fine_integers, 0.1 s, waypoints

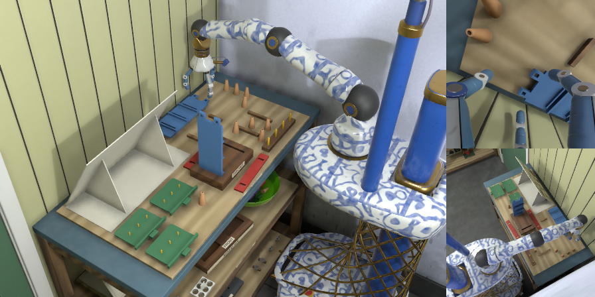R 702 -72 73, -1 0 -100, 1 100 0, 104, tips 0 -60 146, 52 30 147, -52 30 147. Base. Camera -297 1341 1290, 40 -63 -67, -84 -54 0
70238,-7200,7268,-87,-31357,25,10363,0,-5954,14639,5200,3006,14687,-5187,2982,14688,0,0,0

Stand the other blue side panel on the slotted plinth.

70251,-7127,7327,-148,-31399,66,10281,0,-5969,14637,5121,3010,14690,-5086,2981,14685,3,-13,-1
